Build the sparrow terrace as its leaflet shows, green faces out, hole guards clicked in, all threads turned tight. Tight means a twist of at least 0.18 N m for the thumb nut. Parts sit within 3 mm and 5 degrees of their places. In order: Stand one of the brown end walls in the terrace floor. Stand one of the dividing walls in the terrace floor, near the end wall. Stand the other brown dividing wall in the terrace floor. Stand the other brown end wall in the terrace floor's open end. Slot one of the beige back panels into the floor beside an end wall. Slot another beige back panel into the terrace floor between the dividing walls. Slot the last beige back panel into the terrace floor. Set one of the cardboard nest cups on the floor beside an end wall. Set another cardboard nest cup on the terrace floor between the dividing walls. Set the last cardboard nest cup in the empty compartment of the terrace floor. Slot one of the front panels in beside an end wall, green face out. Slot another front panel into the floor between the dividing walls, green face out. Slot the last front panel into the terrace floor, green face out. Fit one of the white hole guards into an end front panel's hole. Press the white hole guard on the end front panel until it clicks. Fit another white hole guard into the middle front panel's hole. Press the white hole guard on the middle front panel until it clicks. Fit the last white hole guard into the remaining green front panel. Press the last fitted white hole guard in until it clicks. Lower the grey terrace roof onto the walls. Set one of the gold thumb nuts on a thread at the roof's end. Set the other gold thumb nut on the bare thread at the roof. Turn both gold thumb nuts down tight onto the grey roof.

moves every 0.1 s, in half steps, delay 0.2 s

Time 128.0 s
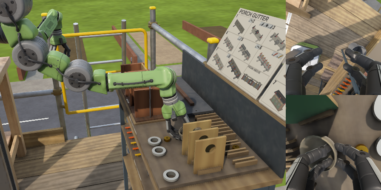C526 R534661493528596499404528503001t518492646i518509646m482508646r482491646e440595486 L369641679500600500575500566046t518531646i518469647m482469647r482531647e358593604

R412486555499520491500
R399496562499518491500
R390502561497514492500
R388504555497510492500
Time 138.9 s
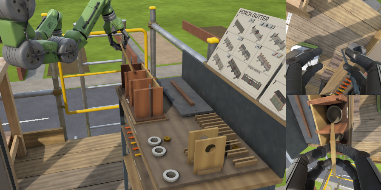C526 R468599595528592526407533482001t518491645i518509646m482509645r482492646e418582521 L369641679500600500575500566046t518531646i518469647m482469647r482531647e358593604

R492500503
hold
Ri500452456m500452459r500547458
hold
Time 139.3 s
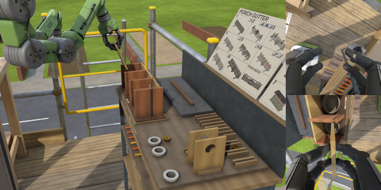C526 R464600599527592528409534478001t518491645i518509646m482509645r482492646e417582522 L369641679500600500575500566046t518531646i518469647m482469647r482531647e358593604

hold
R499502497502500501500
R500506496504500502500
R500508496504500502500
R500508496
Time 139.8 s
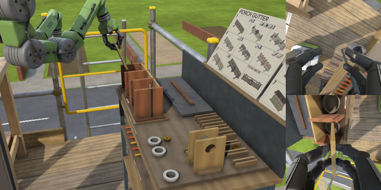C526 R464600599527592529408534478001t518491645i518509646m482509645r482492646e417583522 L369641679500600500575500566046t518531646i518469647m482469647r482531647e358593604

R497510497
R497508497
R500504496
R500500494
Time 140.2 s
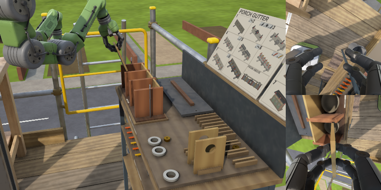C526 R464603599526592530408533479001t518491645i518509646m482509645r482492646e417585521 L369641679500600500575500566046t518531646i518469647m482469647r482531647e358593604

hold
R500500496498502499500
R500502500496502498500
R498502506494502500500
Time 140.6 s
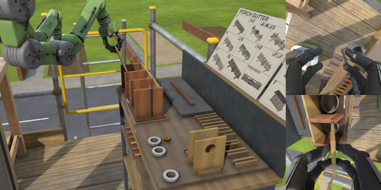C526 R464603599526592530408533479001t518491645i518509646m482509645r482492646e417585521 L369641679500600500575500566046t518531646i518469647m482469647r482531647e358593604

R496502505
hold
R496500498
R497498497498500504500
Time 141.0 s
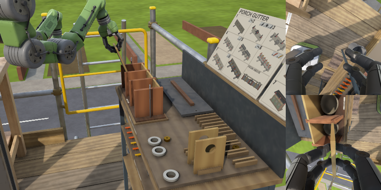C526 R464604600527593526408533479001t518491645i518509646m482509645r482492646e417583523 L369641679500600500575500566046t518531646i518469647m482469647r482531647e358593604

R503496497498500510500
R513496499498500516500
R523498503495500522500
R530498506493500527500
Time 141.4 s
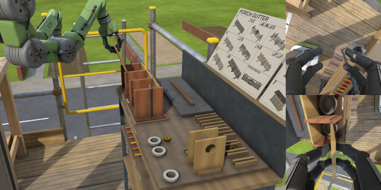C526 R464604600524594525407530478001t518491645i518509646m482509645r482492645e418582523 L369641679500600500575500566046t518531646i518469647m482469647r482531647e358593604

R534500506495500528500
R535504504496500526500
R532504502495500522500
R523502501498500516500
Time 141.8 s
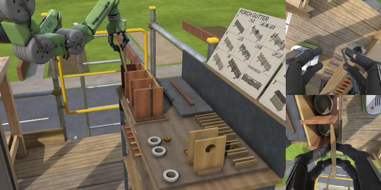C526 R470604601507597521403512477001t518491645i518509646m482509645r482492645e427575529 L369641679500600500575500566046t518531646i518469647m482469647r482531647e358593604

R512498498499500508500i500452454r500547459
R503498497
hold
hold
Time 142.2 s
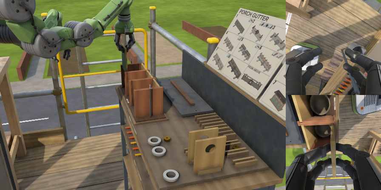C526 R474605602494598518403498477001t518491645i518509646m482509645r482492645e435569532 L369641679500600500575500566046t518531646i518469647m482469647r482531647e358593604

R499522497
R499548497
R499562497
R499564497
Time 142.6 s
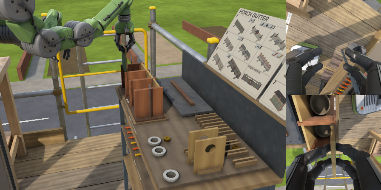C526 R474606602495598518403499477001t518491645i518509646m482509645r482492645e434570532 L369641679500600500575500566046t518531646i518469647m482469647r482531647e358593604

R500566496
R500564496
R500560496
R499556497
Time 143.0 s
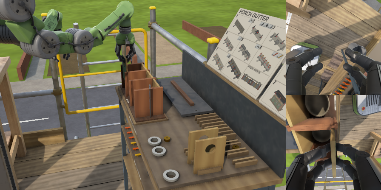C526 R474622602494598518403499477001t518491645i518509646m482509645r482492645e433579530 L369641679500600500575500566046t518531646i518469647m482469647r482531647e358593604

R499540497
R499526497
R499518497
R500516496
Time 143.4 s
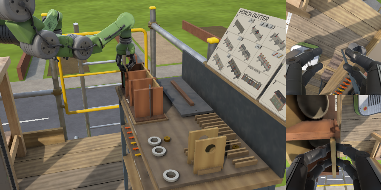C526 R474632602494598518403499477001t518491645i518509646m482509645r482492645e432582529 L369641679500600500575500566046t518531646i518469647m482469647r482531647e358593604

hold
R500502496
R499502497
hold
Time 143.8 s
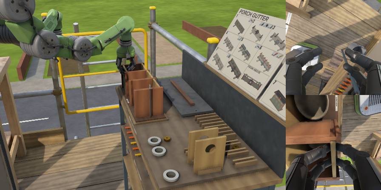C526 R475635602495598518403499477001t518491645i518509646m482509645r482492645e432583529 L369641679500600500575500566046t518531646i518469647m482469647r482531647e358593604

Rt500527483i500459469m500461472r500539472
Rt500510495i500484492m500484493r500515493
R499500497t500499500i500500501m500500501r500500501
R499498497t500499500i500501500m500501500r500499500
R500494496t500499500i500501500m500501500r500499500
R500468496500504500500t500499499i500501499m500501499r500499499
R504442491501508503500t500495500i500506499m500505499r500494499
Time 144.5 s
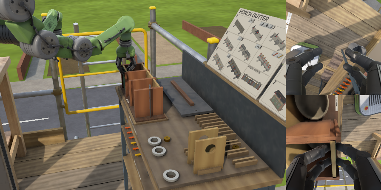C526 R474635602495598518403499477006t518489646i518511647m482511646r482489647e432583529 L369641679500600500575500566046t518531646i518469647m482469647r482531647e358593604

R521440465500518504500t500492501i500509500m500507500r500492500
R540456434500528506500t500494501
R556472411500534506500t500497501i500504500r500496501
R567482396498536506500
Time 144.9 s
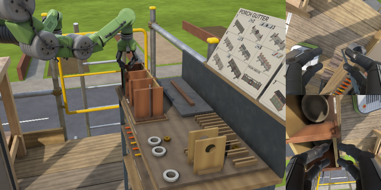C526 R478625598495598519401497487019t518483646i518517646m482517646r482484646e433581528 L369641679500600500575500566046t518531646i518469647m482469647r482531647e358593604

R570490388497534507500i500499500
R570494388498534506500
R569494386497534503500
R566494387497532503500
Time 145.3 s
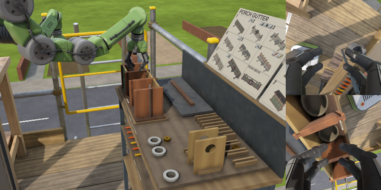C526 R492621576495598520401493512022t518481646i518519646m482519646r482481647e438582518 L369640679500600500575500566046t518531646i518469647m482469647r482531647e358593604

R565496386498532504500
R563496385498534504500
R562496383497534501500
R560498382496532498500
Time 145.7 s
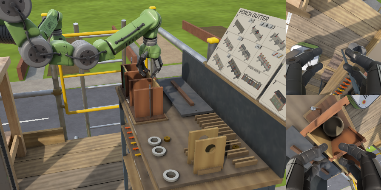C526 R506620553497598520407490536022t518481646i518519647m482519646r482481647e443583507 L369641679500600500575500566046t518531646i518469647m482469647r482531647e358593604

R556500380496532498500
R554502381496532498500
R550504380496530498500
R549504377496532498500e520490456
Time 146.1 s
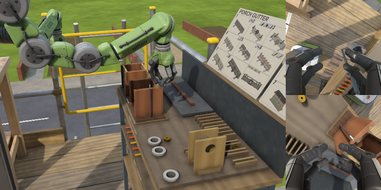C526 R519620528502598518419491558022t518481646i518519647m482519646r482481647e447582497 L369641679500600500575500566046t518531646i518469647m482469647r482531647e358593604

R547506377496532498500e521490455
R546506378497532497500e521490455
R544506378495532496500
R542504377495532496500
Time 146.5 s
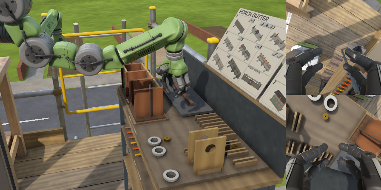C526 R531622499507599515437493577022t518481646i518519647m482519646r482481647e453581485 L369641679500600500575500566046t518531646i518469647m482469647r482531647e358593604

R541506376496532494500
R540508378496534494500
R537516385496534494500
R531524400496532494500
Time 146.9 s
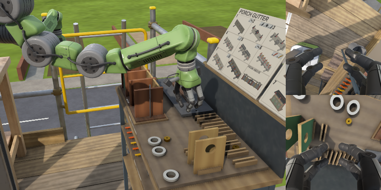C526 R540623476512599511454496589022t518481646i518519647m482519646r482481647e457579477 L369641679500600500575500566046t518531646i518469647m482469647r482531647e358593604

R521538435495526496500
R511544468497518497500
R504532491
hold
